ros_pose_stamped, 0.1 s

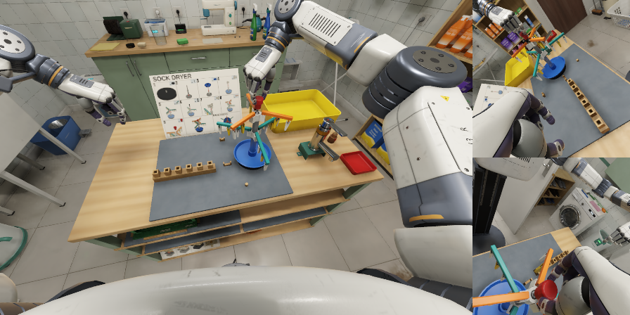R 593 -93 316, 1 0 -100, -62 78 0, 14, tips 15 26 124, 15 65 125, 7 45 63, -10 42 56, -22 42 51. L 537 364 282, 0 0 -100, -17 99 0, 14, tips 15 -26 124, 15 -67 125, 6 -43 74, -10 -41 66, -21 -39 60. Camera 126 -3 596, 63 -2 -78, -4 -100 0
right_pose: {position: {x: 0.5927, y: -0.0933, z: 0.3161}, orientation: {x: -0.330, y: 0.944, z: -0.001, w: 0.003}}
right_gripper: {position: 0.0142}
right_thumb: {thumb_x: 0.0150, thumb_y: 0.0259, thumb_z: 0.1241}
right_index: {index_x: 0.0151, index_y: 0.0652, index_z: 0.1251}
right_middle: {middle_x: 0.0069, middle_y: 0.0450, middle_z: 0.0633}
right_ring: {ring_x: -0.0104, ring_y: 0.0421, ring_z: 0.0564}
right_little: {little_x: -0.0219, little_y: 0.0416, little_z: 0.0512}
left_pose: {position: {x: 0.5368, y: 0.3639, z: 0.2816}, orientation: {x: -0.083, y: 0.997, z: 0.001, w: 0.000}}
left_gripper: {position: 0.0145}
left_thumb: {thumb_x: 0.0149, thumb_y: -0.0260, thumb_z: 0.1241}
left_index: {index_x: 0.0151, index_y: -0.0675, index_z: 0.1252}
left_middle: {middle_x: 0.0061, middle_y: -0.0433, middle_z: 0.0742}
left_ring: {ring_x: -0.0098, ring_y: -0.0405, ring_z: 0.0656}
left_little: {little_x: -0.0212, little_y: -0.0390, little_z: 0.0598}

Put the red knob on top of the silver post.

right_pose: {position: {x: 0.5915, y: -0.0932, z: 0.3101}, orientation: {x: -0.330, y: 0.944, z: 0.000, w: -0.001}}
right_gripper: {position: 0.0006}
right_thumb: {thumb_x: 0.0161, thumb_y: 0.0434, thumb_z: 0.1193}
right_index: {index_x: 0.0182, index_y: 0.0487, index_z: 0.1199}
right_middle: {middle_x: 0.0069, middle_y: 0.0451, middle_z: 0.0632}
right_ring: {ring_x: -0.0106, ring_y: 0.0423, ring_z: 0.0562}
right_little: {little_x: -0.0215, little_y: 0.0416, little_z: 0.0510}
left_pose: {position: {x: 0.5368, y: 0.3640, z: 0.2816}, orientation: {x: -0.083, y: 0.997, z: 0.001, w: 0.000}}
left_gripper: {position: 0.0142}
left_thumb: {thumb_x: 0.0153, thumb_y: -0.0259, thumb_z: 0.1241}
left_index: {index_x: 0.0150, index_y: -0.0675, index_z: 0.1250}
left_middle: {middle_x: 0.0065, middle_y: -0.0435, middle_z: 0.0746}
left_ring: {ring_x: -0.0098, ring_y: -0.0407, ring_z: 0.0655}
left_little: {little_x: -0.0213, little_y: -0.0393, little_z: 0.0593}
